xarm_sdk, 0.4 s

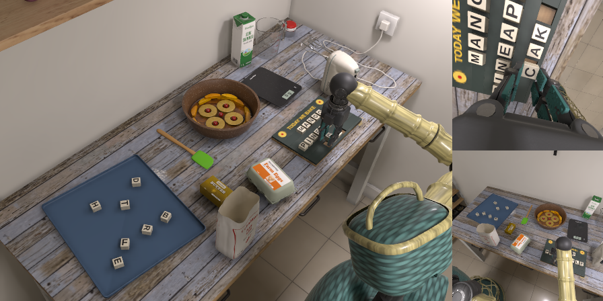R 390 -678 68, 0 0 -100, -99 16 0, 27. Base. Camera 147 506 1217, 33 -59 -74, -85 -52 4
arm.set_servo_cartesian([389.7, -678.5, 68.1, 179.9, 0.2, -99.4])
arm.set_gripper_position(204)
base.move(0.0, 0.0, 0.0)

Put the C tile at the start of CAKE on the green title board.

arm.set_servo_cartesian([389.7, -680.7, 66.6, 179.9, 0.2, -99.4])
arm.set_gripper_position(0)
base.move(0.1, 0.0, 0.0)
